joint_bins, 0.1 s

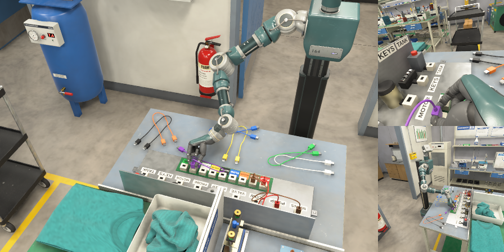R joints 35 51 -54 82 0 -68 152, 635 -427 856, 71 -4 -70, -4 -100 1, 4, tips 16 32 124, 16 58 126, 7 45 63, -10 43 56, -22 41 51. Torso joints 749. Base. Camera 1566 -58 2003, -68 -27 -68, -33 94 -5

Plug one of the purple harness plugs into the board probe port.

128 128 128 127 128 129 128 0 128 128 128 128 128 128 128 128 128 128 128 128 128 128 128 128 128 128 128
